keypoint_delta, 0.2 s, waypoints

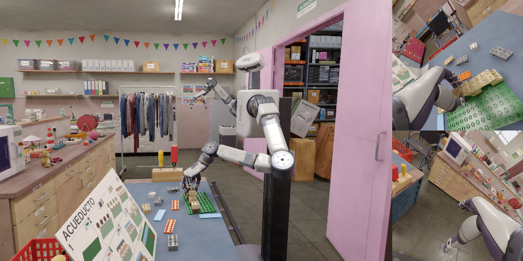R 19 70 1882, 0 100 0, -100 0 -7, 96, tips 15 -12 123, 21 106 124, 4 106 125, -13 107 122, -28 104 102. L -22 435 1105, 1 100 1, 97 -1 23, 26, tips 16 -25 124, 24 -67 125, 7 -67 125, -10 -43 56, -22 -42 51. Base. Camera 522, 0 13 99, 100 0 0

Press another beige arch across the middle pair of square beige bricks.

R500500500 L500501500484500495512499502t502480494i498511497m499509497r500500500l500500500 B500500500
